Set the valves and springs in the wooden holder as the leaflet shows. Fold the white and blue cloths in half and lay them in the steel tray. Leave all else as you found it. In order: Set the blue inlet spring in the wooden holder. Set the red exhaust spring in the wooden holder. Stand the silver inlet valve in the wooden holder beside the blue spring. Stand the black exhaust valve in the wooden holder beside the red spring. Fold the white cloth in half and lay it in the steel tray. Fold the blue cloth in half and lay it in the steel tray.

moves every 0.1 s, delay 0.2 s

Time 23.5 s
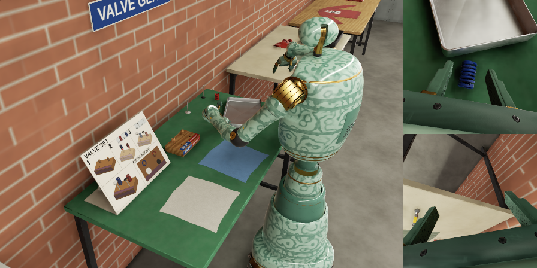C533 R638747821487587548403500474110e699697747 L537782702544571556579500439055e545737606

L500508499
L500503499
L500501500
hold
hold
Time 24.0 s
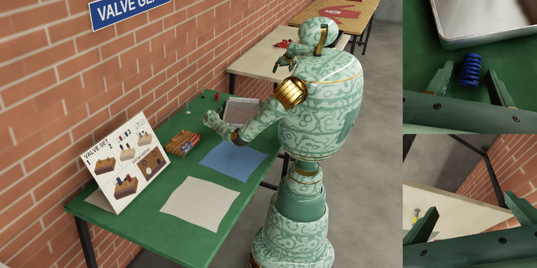C533 R638747820487587548403500474110e699697747 L537788702543571556579500439054e546737607

L500500500500500500463
hold
hold
hold
L501497499
L501492499
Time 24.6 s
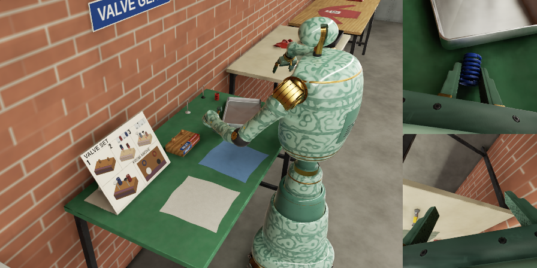C533 R638747821487587548403500474110e699697747 L537788702543571556579500439029e546737607

L500483500
L499474500
L498472498500501501500
L497475495500503504500
L494480490499506507500
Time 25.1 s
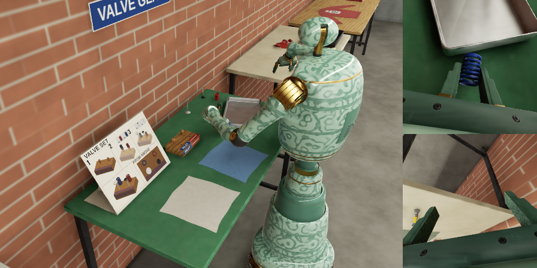C533 R638747821487587548403500474110e699697747 L536776701542572556579502438029e543736605

L490488485499509510500
L488494482499510512500
L488496481499511514500
L487496481498511514500e494496490
L487496481498511514500
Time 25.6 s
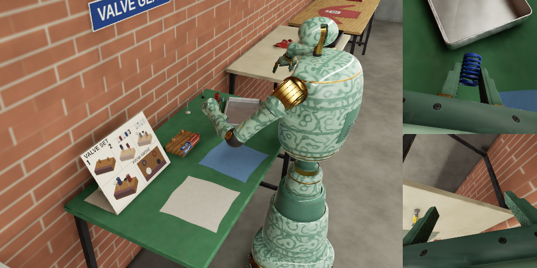C533 R638747821487587548403500474110e699697747 L531771694535580549567515427029e537733599

L487497481498511514500
L486496481499511514500
L487496482499511514500
L487496481498511514500
L487496481498510514500
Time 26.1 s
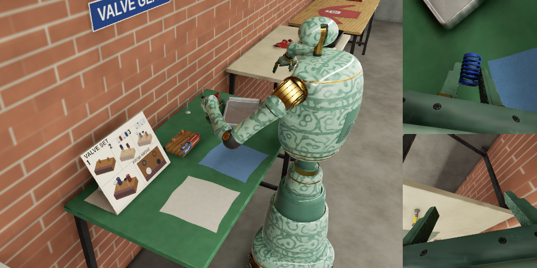C533 R638747821487587548403500474110e699697747 L523769683521589541543529415029e534731592

L486496481499510514500
L487496482499511514500
L486495482499511514500
L486495482498511514500
L486495482498511514500
